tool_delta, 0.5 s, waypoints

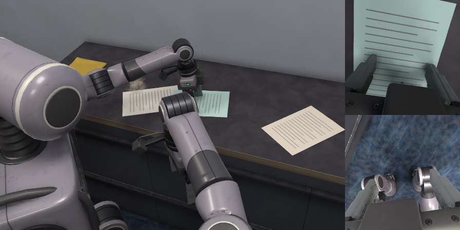R -30 671 586, 0 100 0, 35 0 -94, 94. L 13 823 1081, 16 99 -3, -19 0 -98, 89. Camera 1372, -6 63 78, 100 9 0

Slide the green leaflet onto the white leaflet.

R500499501500500500500 L476462505504500475501
